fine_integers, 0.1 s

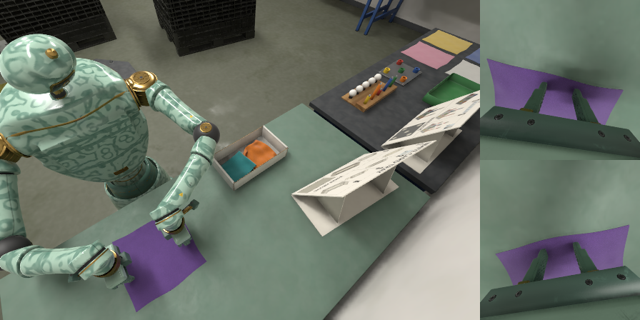R 566 -117 16, -1 0 -100, -100 3 1, 50. L 574 86 17, 0 0 -100, 100 -2 0, 50. Base. Camera 872 117 818, -45 34 -82, 59 80 0
56608,-11655,1639,21866,-22464,-109,4991,57390,8642,1668,-22441,-21978,-38,5011,0,0,0

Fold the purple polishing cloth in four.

56561,-11695,1274,21826,-22617,-49,4991,57351,8603,1303,-22446,-21983,-80,5011,-1,5,0
